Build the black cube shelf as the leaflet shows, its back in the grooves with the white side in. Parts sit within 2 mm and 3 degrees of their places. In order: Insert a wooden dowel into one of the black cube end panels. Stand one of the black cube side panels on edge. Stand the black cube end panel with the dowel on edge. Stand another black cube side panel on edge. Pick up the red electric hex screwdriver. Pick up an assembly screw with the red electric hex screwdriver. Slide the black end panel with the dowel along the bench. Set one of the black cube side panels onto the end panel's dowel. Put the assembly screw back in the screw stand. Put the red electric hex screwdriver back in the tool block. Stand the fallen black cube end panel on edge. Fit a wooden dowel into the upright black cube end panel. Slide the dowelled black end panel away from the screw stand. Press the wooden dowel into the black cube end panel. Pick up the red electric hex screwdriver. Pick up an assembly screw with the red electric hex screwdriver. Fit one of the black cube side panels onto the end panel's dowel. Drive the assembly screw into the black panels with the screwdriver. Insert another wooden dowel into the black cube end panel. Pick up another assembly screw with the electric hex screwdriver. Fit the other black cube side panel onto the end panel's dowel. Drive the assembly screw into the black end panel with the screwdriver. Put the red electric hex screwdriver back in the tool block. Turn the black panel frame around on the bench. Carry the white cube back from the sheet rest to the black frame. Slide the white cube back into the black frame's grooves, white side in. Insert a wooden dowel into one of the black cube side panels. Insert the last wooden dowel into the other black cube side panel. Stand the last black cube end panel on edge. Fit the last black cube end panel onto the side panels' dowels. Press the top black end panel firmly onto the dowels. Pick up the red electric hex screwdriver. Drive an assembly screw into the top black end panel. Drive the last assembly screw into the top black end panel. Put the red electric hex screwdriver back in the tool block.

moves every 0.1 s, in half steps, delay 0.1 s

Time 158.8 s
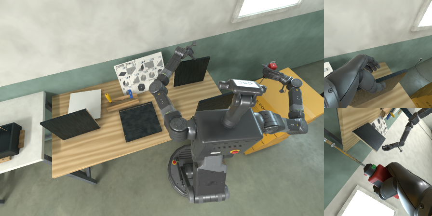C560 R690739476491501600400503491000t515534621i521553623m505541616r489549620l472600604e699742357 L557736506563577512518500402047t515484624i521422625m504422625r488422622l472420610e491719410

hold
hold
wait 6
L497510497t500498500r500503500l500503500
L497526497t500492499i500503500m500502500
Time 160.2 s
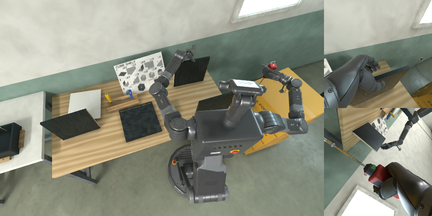C560 R690739476491501600400503491000t515534621i521553623m505541616r489549620l472600604e699742357 L557742506563577511518500402041t515479624i521424625m504424625r488424622l472422609e491723409

L497544497t500503500e503516497
L497532497
L497516497
hold
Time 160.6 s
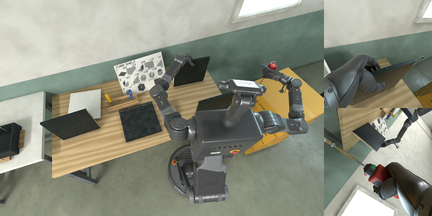C560 R690739476491501600400503491000t515534621i521553623m505541616r489549620l472600604e699742357 L557754505563577511518500402042t515482624i521425625m504425625r488424622l472423609e491727407

hold
hold
Lt500495500i500504500m500505500r500505500l500506500
hold
Li500504500m500505500r500506500l500506500
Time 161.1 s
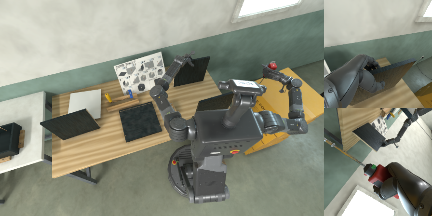C560 R690739476491501600400503491000t515534621i521553623m505541616r489549620l472600604e699742357 L557754505563577511518500402037t515479624i521427625m504428625r488427622l472426609e491728407

Lt500496500i500504500m500505500r500506500l500505500
Li500504500m500505500r500506500l501505500
Lt500496500i500504500m500505500r500506500l501505500
Lt500496500i500504500m500505500r500506500l500505500
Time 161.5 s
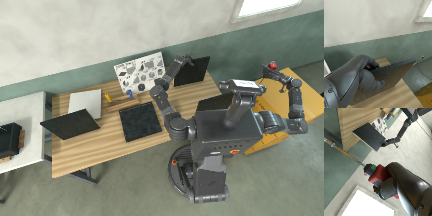C560 R690739476491501600400503491000t515534621i521553623m505541616r489549620l472600604e699742357 L557754505563577511518500402027t515475624i521432625m504434625r488435622l472433609e491728407

Lt500496500i500504500m500505500r500506500l500504500
Lt500496500i500504500m500505500r500506500l500504500
Lt500496500i500504500m500505500r500506500l500504500
Lt500496500i500504500m500505500r500506500l500504500
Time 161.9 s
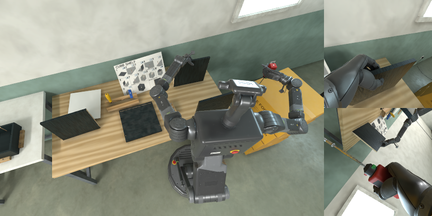C560 R690739476491501600400503491000t515534621i521553623m505541616r489549620l472600604e699742357 L557754505563577511518500402017t515470624i521437625m504440625r488442622l472438609e491728407

Lt499500500i500504500m500505500r500501499l500504500
Li500504500m500501500l500504500
Li500504500l500505500
Li500504500m500499499l500504500
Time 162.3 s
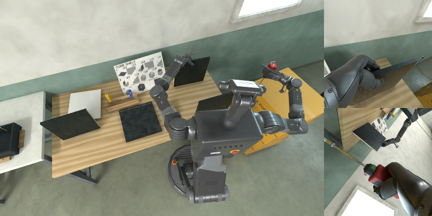C560 R690739476491501600400503491000t515534621i521553623m505541616r489549620l472600604e699742357 L557754505563577511518500402014t515471625i521441625m504443626r487444622l472443609e491728407

Lt500497499i500501500m500501499
Lt502479494i499508497m500506498r500501500
Lt504463484i498517492m501511496r501504499
Lt507453473i498525487m501514493r501506498l501503499
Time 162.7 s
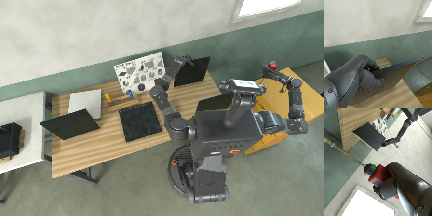C560 R690739476491501600400503491000t515534621i521553623m505541616r489549620l472600604e699742357 L557754505563577511518500402010t515468624i521443625m504444625r487444621l472446609e491728407

hold
Li500526486m501515492
Lr500506498
Lt505455473
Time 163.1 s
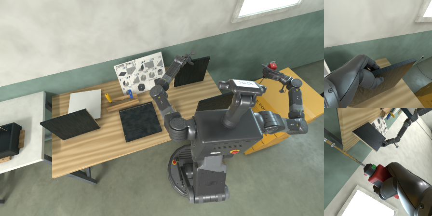C560 R690739476491501600400503491000t515534621i521553623m505541616r489549620l472600604e699742357 L557754505563577511517500402009t516467624i521443625m505444625r488445621l472447609e491728407

hold
hold
Rt503531487i498478489r500496498 L500486497
L500474497
L498458499i499526487m499515492r501506497
